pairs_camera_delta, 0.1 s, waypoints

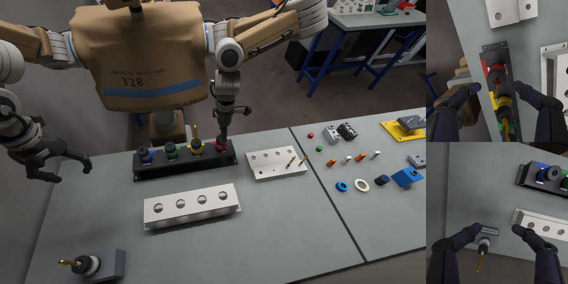R -363 82 485, -2 59 81, 92 -31 24, 50, tips 0 -34 146, 0 33 147. L 34 -30 713, -2 56 83, 4 83 -56, 53, tips 0 35 146, 0 -35 147. Base. Camera 738, 2 -59 -81

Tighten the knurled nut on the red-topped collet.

R: position x=+0 y=+0 z=+0 rotation rx=-0.2 ry=+0.1 rz=+0.4 grip=+1 thumb thumb_x=+0 thumb_y=+0 thumb_z=+0 index index_x=+0 index_y=+1 index_z=+0 | L: position x=+0 y=+2 z=+2 rotation rx=-0.9 ry=-5.3 rz=-7.7 grip=-1 thumb thumb_x=+0 thumb_y=+0 thumb_z=+0 index index_x=+0 index_y=+0 index_z=+0 | base forward=+0 left=+0 turn_left=+0.0
